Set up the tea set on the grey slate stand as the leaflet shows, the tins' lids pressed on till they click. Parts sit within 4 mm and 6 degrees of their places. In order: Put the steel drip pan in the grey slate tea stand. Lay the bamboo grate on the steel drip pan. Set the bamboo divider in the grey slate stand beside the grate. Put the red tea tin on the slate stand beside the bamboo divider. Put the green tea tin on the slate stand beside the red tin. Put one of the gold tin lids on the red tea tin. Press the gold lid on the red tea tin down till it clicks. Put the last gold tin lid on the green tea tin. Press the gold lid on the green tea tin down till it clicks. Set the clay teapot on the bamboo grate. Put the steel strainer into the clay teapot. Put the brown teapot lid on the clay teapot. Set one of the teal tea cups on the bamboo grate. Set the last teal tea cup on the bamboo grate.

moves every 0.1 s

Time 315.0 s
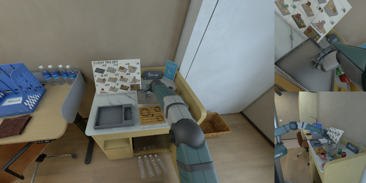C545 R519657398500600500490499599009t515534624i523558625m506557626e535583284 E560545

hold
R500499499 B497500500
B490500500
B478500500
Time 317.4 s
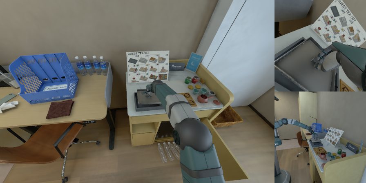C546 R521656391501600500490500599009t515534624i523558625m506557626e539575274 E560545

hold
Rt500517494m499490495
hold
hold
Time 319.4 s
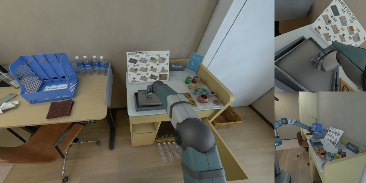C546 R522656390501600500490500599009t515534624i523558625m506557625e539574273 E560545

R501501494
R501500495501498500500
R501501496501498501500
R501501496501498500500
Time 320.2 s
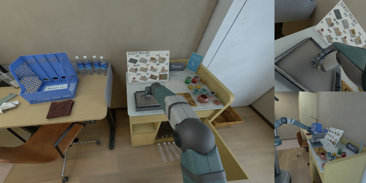C546 R518658388502600502486498599009t515534624i523558625m506557625e538572271 E560545

R506505498
R506506498
R507506498
R507505498
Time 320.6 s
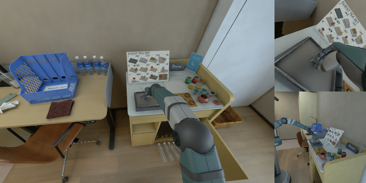C546 R518660388502600502486498599009t514534624i523558625m506557626e538573272 E560545

R506505498
R506505498
R506506498
R506506498
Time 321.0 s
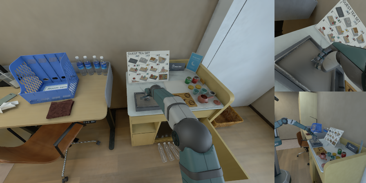C546 R518663388502600502486498599009t514534624i523558625m506558626e538574273 E560545

R506505498
R507505498
R507506498
R506506498
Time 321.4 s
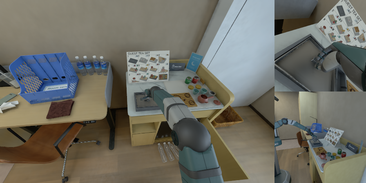C546 R518665388502600502486498599009t514534624i523558625m506558626e538575273 E560545

R506506498
R506504498t500509498i500496499m500494498
Rt500501500i500499500m500499500
Rt500498500i500502500m500502500
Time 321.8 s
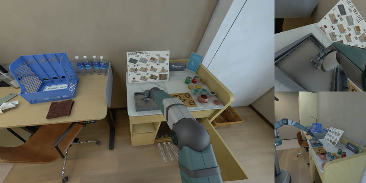C546 R518667388502600502486498599010t514533625i523558625m506558626e538576274 E560545

Rt500497500i500504500m500504500
Rt500495500i500507500m500509500
Rt501495499m500508499
Rt501497499m500505499
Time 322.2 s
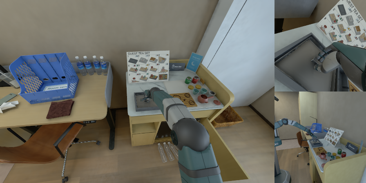C546 R518667388502600502486498599022t514528625i523564625m506565626e538576274 E560545

Rt501499500
Rm501499500
R506500499
hold
R506500499
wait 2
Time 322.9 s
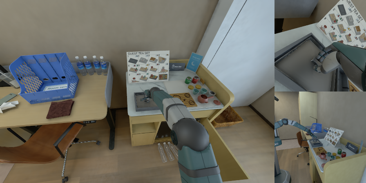C546 R518667388502600502486498599024t515527625i523566625m507566625e538577274 E560545

R507491495
R510482490
R515479478
R520483466499501501500
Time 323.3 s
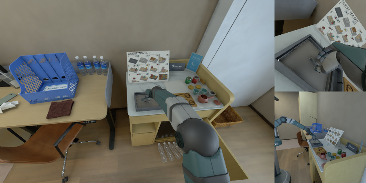C546 R520661384502600503486498599024t515527625i523566625m507566625e539570270 E560545

R523488456498502501500
R525492452498502501500
R526496452498502500500
R525499455
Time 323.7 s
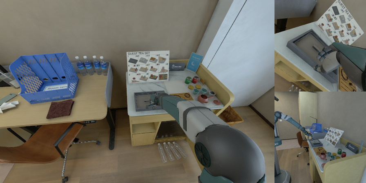C546 R528657364502600501490500599024t515527625i523566625m507566625e542556258 E560545

R523501461498501500500
R521501467498501501500
R518501474498501501500
R516501481499501501500
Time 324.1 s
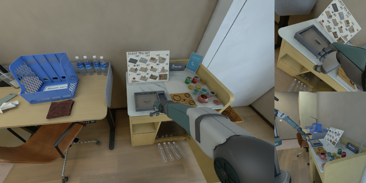C546 R532658351503600499492501600024t515527625i523566625m507566625e544549249 E560545

R513501489
R510500496
hold
hold
